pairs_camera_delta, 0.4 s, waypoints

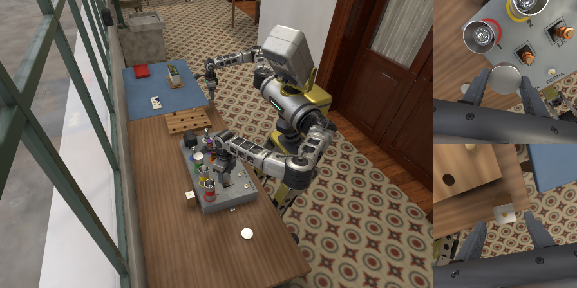R -34 -317 1666, 2 72 69, -20 -67 71, 59. L 35 135 1079, 2 73 68, 52 -60 62, 48. Base. Camera 1020, -2 -73 -69

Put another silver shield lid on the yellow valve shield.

R: position x=+0 y=+0 z=+1 rotation rx=+0.0 ry=+0.1 rz=+0.0 | L: position x=-72 y=-50 z=+20 rotation rx=+0.0 ry=-0.2 rz=+0.2 grip=-10
